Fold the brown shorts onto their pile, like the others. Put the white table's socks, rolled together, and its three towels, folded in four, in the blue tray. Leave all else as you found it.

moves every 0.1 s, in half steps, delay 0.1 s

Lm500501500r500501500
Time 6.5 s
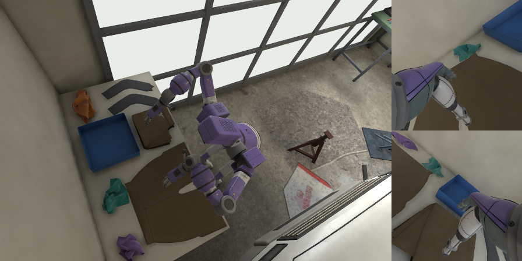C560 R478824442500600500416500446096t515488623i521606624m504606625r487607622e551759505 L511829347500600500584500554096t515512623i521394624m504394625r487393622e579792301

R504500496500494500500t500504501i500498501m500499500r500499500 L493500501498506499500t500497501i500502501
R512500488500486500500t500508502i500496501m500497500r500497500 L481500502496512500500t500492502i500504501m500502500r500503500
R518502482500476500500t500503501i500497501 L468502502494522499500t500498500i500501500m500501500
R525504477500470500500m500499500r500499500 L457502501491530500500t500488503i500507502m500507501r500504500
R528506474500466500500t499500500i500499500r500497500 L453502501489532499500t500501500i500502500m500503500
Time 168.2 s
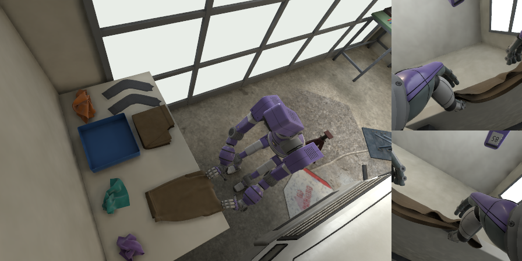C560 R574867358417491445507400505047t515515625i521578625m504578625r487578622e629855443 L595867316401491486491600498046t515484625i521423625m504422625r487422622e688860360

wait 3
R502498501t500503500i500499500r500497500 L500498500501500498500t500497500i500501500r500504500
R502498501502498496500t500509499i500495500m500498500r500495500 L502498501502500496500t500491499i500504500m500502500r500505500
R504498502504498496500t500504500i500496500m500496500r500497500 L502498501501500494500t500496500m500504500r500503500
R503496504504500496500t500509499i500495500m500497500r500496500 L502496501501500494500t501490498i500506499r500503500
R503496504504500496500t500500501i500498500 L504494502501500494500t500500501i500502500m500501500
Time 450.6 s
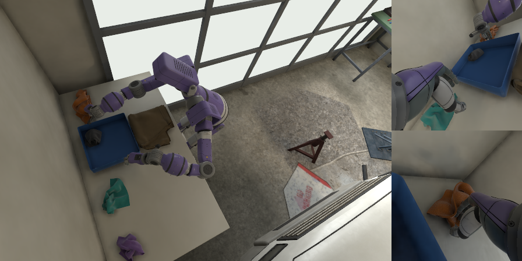C560 R365860465500599515420491559027t515527624i520571625m504568625r487566622e446802487 L453824369483599502597517484051t515486624i521420626m504420626r488419622e556799351

R502506501t500503500i500498500m500499500r500498500
Rt501511497i500492498m500497499r500498500
Rt502521493i500487497m500494498
Rt502521492i500486496m500493498r500498500
R503506499i500490497r500498500
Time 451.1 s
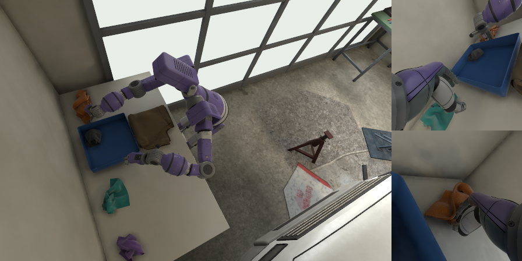C560 R365860466500599515420491559003t517544620i521562624m504562624r487563622e446802488 L453824369483599502597517484051t515486624i521420626m504420626r488419622e556799351

R503508499t500506498i500492498m500497500r500497500
Rt500502500i500494499m500500501
Rt499498501i500495499r500497500
Rt499496502i500497500
Ri500496500r500498500
hold
Rt501507498i500493498m500498500r500499500
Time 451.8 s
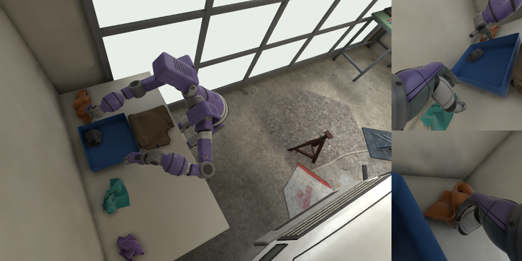C560 R365860465500599515420491559003t516543621i521561625m504559624r487559622e446802487 L453824369483599502597517484051t515486624i521420626m504420626r488419622e556799351

Rt502515494i499488496m500495499r500499500
R503506499t502515494r500499500
Rt502513494i500488496m500496499r500498500
R502506501i500490496m500497499r500498500
Rt502509496i500489496r500498500
Rm500497499
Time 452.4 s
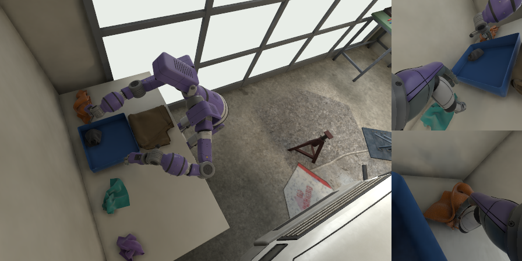C560 R365860466500599515420491559000t515551619i521558624m504555623r487556622e446802488 L453824369483599502597517484051t515486624i521420626m504420626r488419622e556799351

R501508498r500499500
Rt502509496i499489496m500497499r500499500
R501506498
Rt502510495m501497499
Ri499488496r500499500
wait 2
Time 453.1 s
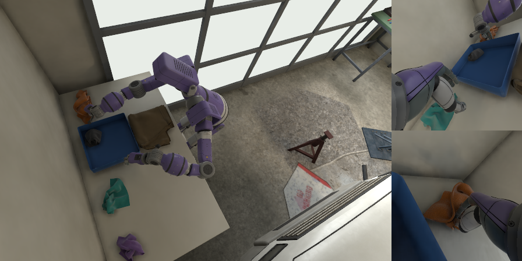C560 R365860465500599515420491559000t515551619i521557624m504555624r487554622e446802487 L453824369483599502597517484051t515486624i521420626m504420626r488419622e556799351

R504488502499496502500m500496498
R508466506500492504500
R510444516501486507500
R511428519500482509500
R514428522500478513500t500489505i500500501m500501502r500497500
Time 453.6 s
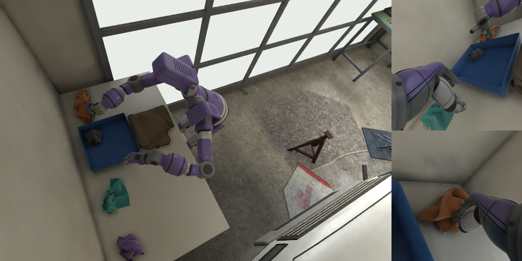C560 R366852467494599515416487553000t515551619i521557625m504554623r487554622e443804499 L453824369483599502597517484051t515486624i521420626m504420626r488419622e556799351

R510454516t500491505i500497501m500499502r500494500
R505484507499494502500t500494504i500496500m500497501
Ri500494499m500496500r500500499
R500500500500500500500t501506498i500494498m500498499
Rt502516493i499489496m500496497
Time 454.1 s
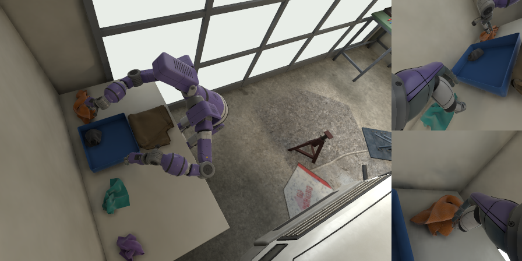C560 R367844469488598514413483546000t515542624i521554626m504552625r487549621e441804512 L453824369483599502597517485051t515486624i521420626m504420626r488419622e556799351

R500500500t502516493
R498500495500494500500t502512495i500492497m500497499r500501501
R496500485501486498500t501503499i500496498m500499500r500502501
R495500479501478498500t501490501i501505500m500507501r500508500
R491500473501474498500t500490501m500504501r500506500
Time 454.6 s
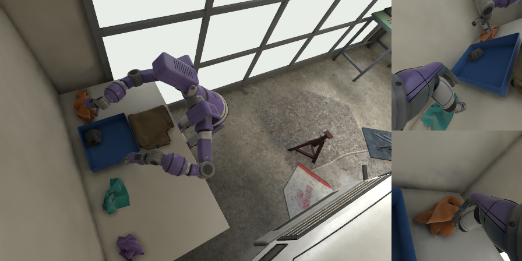C560 R367844467488598513410484540000t514544623i521554625m504552625r487552622e441804512 L453824369483599502597517484051t515486624i521420626m504420626r488419622e556799351

R491500473502470496500t500491501i500506501m500507501r500506500
R491500473502468496500m500503500r500502500
R490500475499468497500t500494500i500505500m500506500r500506500
R489500477499470497500t500496500i500503500m500504500r500504500
R490502479501470498500t500495500i500504500m500505500r500505500
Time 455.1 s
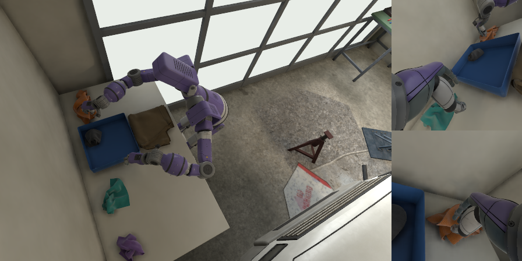C560 R364844460487599511402486514014t515532624i521562626m504561625r487562622e440803513 L453824369483599502597517484051t515486624i521420626m504420626r488419622e556799351

R490502479501468498500t501499500i500502500m500502500r500502500
R491502482502468496500t501495500i500505500m500505500r500505500
R492502485502470496500t500498500i500503500m500503500r500503500
R490502484499468497500t500495500i500505500m500505500r500505500
R489506486500468496500t500491500i500509500m500509500r500509500
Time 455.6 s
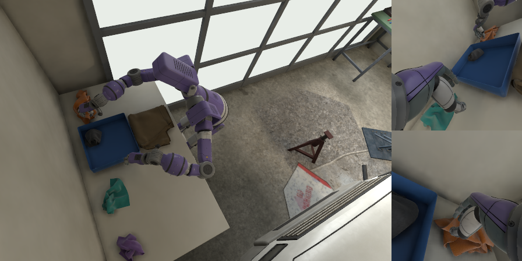C560 R362845455487599509402489486025t515527624i521567626m504567625r487567622e440803513 L453824369483599502597517484051t515486624i521420626m504420626r488419622e556799351

R490522488502474496500t500486500i500513500m500514500r500512500
R492540489502480496500t500486500i500512500m500513500r500513500e502504487
R495556493500484496500t500491500
R496556496499490497500
R499550497501496498500
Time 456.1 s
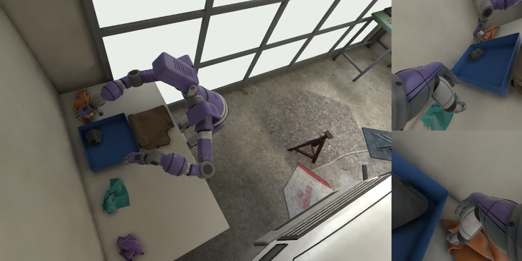C560 R360855453490599507406493466057t515511624i521583626m504583625r487584622e441805511 L453824369483599502597517484051t515486624i521420626m504420626r488419622e556798351

R498534499
R500518500
R500506500
hold
hold
hold
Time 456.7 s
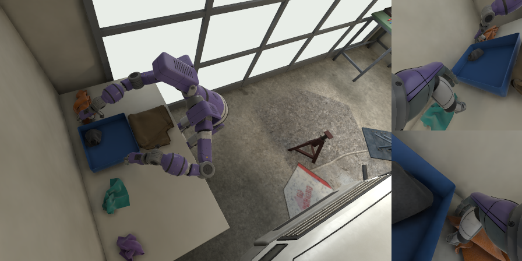C560 R360860453490599508407493465058t515510624i521583626m504583625r487584622e442807509 L453824369483599502597517484051t515486624i521420626m504420626r488419622e556798351

R500502500
R500504500
R500506500498500499500
R497506501
R499506502
R500506500
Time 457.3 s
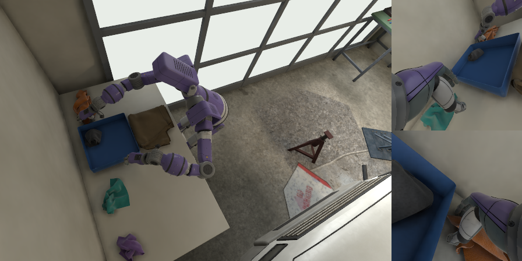C560 R359861453490599507406493465058t515510624i521583626m504583625r487584622e442807509 L453824369483599502597517484051t515486624i521420626m504420626r488419622e556798351

R500506500
R500508500t500502500m500499500r500499500
R499508502t501505500i500499500r500498500
Rt501511499i500495499m500497499r500496500
Rt502518498i499491499m500495499r500495500
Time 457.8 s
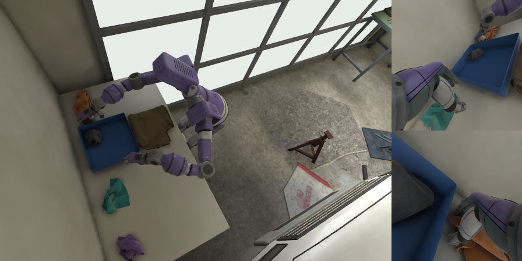C560 R360861452491599507406494465054t514512624i521581626m504582625r487582622e442807508 L453824369483599502597517484051t515486624i521420626m504420626r488419622e556798351

Rt502527496i499487498m500492499r500495500
Rt501496501i500501500m500499501r500498500
Rt500485502r500501500
Rt499479503
Rt500483501
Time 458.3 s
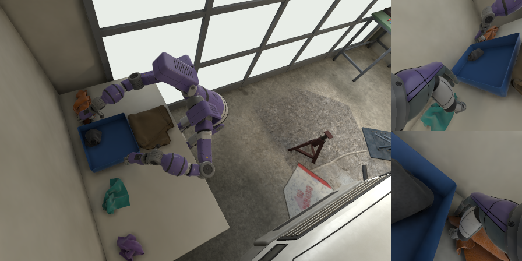C560 R359862452490599507407493465042t515521624i521577625m504579625r487579622e442807508 L453824369483599502597517484051t515486624i521420626m504420626r488419622e556798351

Rt500487501
Rt501494500i500499500m500498499r500499500
Rt501504500r500494500
Rt501515498i500494499m500497499
Rt502524496i500489499m500495499
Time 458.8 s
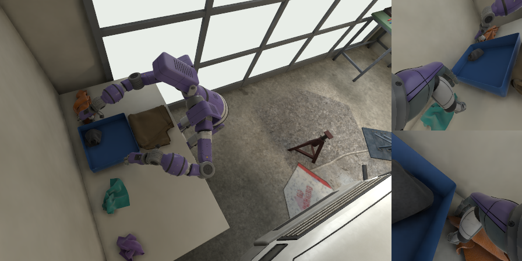C560 R360861453491599507406494465046t514515624i521576625m504577625r487575622e442807508 L453824369483599502597517484051t515486624i521420626m504420626r488419622e556798351

Rt503527494i500488498m500494499
Rt500494501i500503501m500499501
Rt499486504i500505502m500499502r500499500
R500502500t499487504
R500508500t500494502r500498500
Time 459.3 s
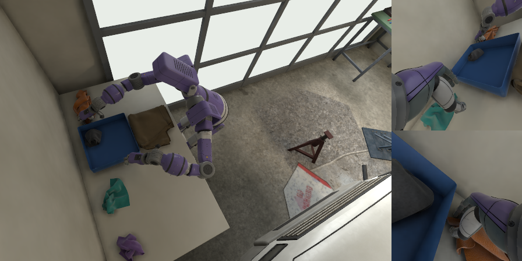C560 R359862452490599507407493465031t515526624i521573626m504573626r487573622e442807508 L453824369483599502597517484051t515486624i521420626m504420626r488419622e556798351

Rt500499501i500498500m500499500r500495500
R501510503i500497500m500498500r500499500
R501508503t501500500i500497499m500498499r500495500
Rt501507499i500494499m500496499r500495500
Rt501514496i500491498m500495498
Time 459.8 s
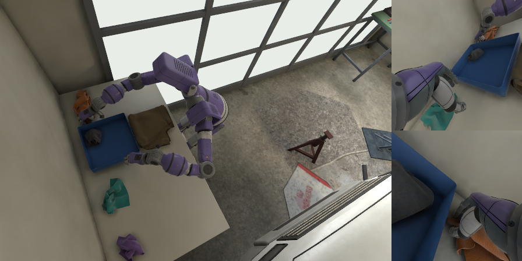C560 R359862452490599507406493465028t515527624i521569625m504570625r487568622e442807508 L453824369483599502597517484051t515486624i521420626m504420626r488419622e556798351

Rt502522493i500488497m500493498
Rt502520493i499489497m500493498r500498500
Rt502511496r500497500
Rt501505499i500494499m500497500r500497500
R500504500t501501501i500497500m500499501r500497500
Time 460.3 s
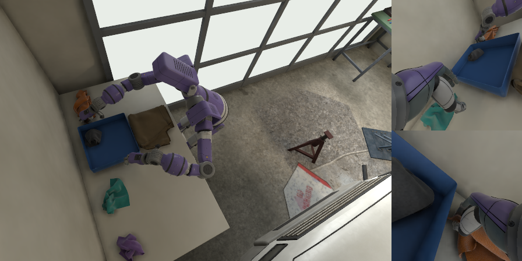C560 R359862453490599507406493465002t515544619i520560624m504562623r487563622e442807508 L453824369483599502597517484051t515486624i521420626m504420626r488419622e556798351

R500506500t501498502i500498500r500497500
Rt500496502i500499500r500497500
Rt500495502m500500501r500497500
Ri500501501
Rt500495502r500499500
R500508500t500492503i500503501m500501501r500503500
Rt500491503i501502501m500500501
Rt500493503r500501500
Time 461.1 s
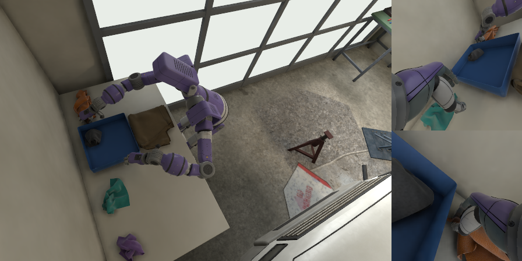C560 R359862453490599507407493465006t515540622i520560625m504561625r487559622e442807508 L453824369483599502597517484051t515486624i521420626m504420626r488419622e556798351

R502508501t500496501r500497500
Rt501507498i499494498m500497499r500495500
Rt502515494i499489496m500494498
R501506503t503516494i499489496
R501506503t503517492i500488496m501495498
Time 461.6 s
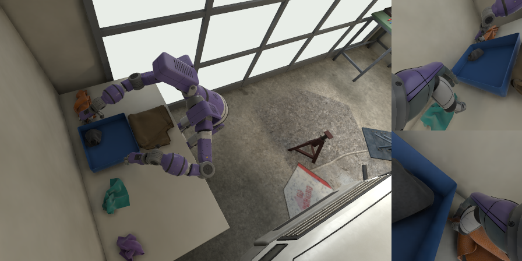C560 R359862452490599507407493465002t515542622i521559625m504559624r487556622e442807508 L453824369483599502597517484051t515486624i521420626m504420626r488419622e556798351

Rt503518492
hold
Ri499487495m500495498r500499500
R502508501t503518492
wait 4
R500492504500500500500r500499500
R499474511
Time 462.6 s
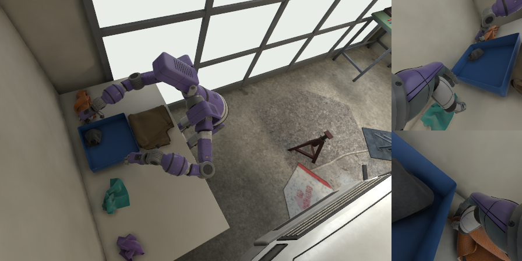C560 R359862453490599506407492465001t515543622i521559625m504558624r487555622e442808508 L453824369483599502597517484051t515486624i521420626m504420626r488419622e556798351

R499452515496500503500
R499440520495498502500t503519492
R501436525493498505500
R502438528492498507500i499486495m500494498
R505442531492498512500
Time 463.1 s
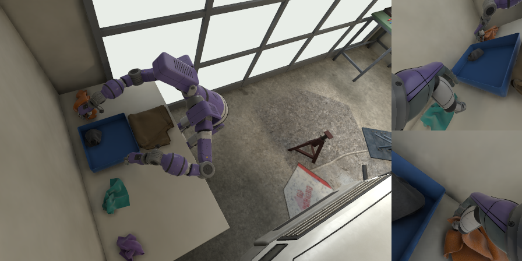C560 R359851457487599503407489465000t515543622i522559625m504558624r487554622e441805517 L453824369483599502597517484051t515486624i521420626m504420626r488419622e556798351

R506444532492496512500r500499500
R508444538492496512500
R508446538492496512500t503519491e508486564
R510448538489496513500i498485494
R510448538489496513500
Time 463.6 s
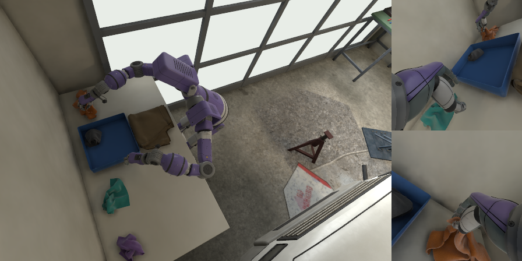C560 R360836465476597496410476463000t515543623i522559625m504558625r487553622e442803534 L453824369483599502597517484051t515486624i521420626m504420626r488419622e556799351

R513448538492496512500
R514446536492498512500t503519491
R513446533492498512500
R511442532492496512500
R512442526492496512500
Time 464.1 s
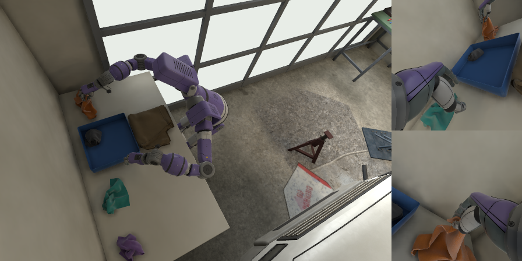C560 R363821475465593487415463464000t515543622i521559625m504558625r487553622e446800548 L453824369483599502597517484051t515486624i521420626m504420626r488419622e555799351

R511440523491498513500
R512438521493498514500
R512438521493498514500e514478531
R511438519494498513500
R511440519494498513500
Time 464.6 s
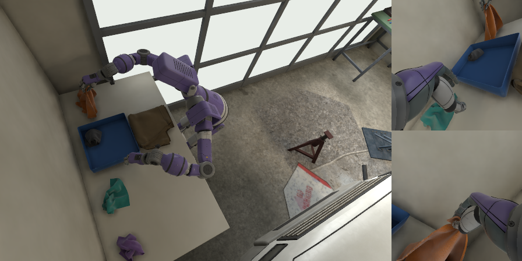C560 R366805481455587480421450464000t515544622i521560625m504558625r487553622e450797557 L453824369483599502597517484051t515486624i521420626m504420626r488419622e555799351

R511438519494498513500
R512438517494498513500
R510436516494498513500
R510436516493498514500
R511436514493498514500
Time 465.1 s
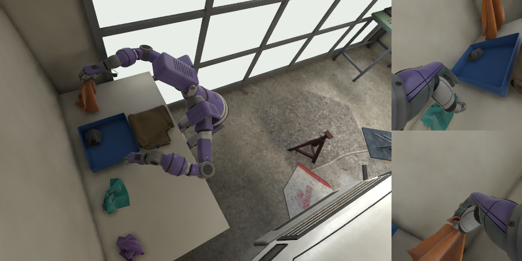C560 R368789485445580474428440466000t515544622i521560625m504558625r487553622e453793563 L453824369483599502597517484051t515486624i521420626m504420626r488419622e555799351

R512438512494498513500i499484494
R510436512494498513500
R510436512494498513500e506482510
R508436511494498513500m501493497e506484510
R509438509494498513500e504484506
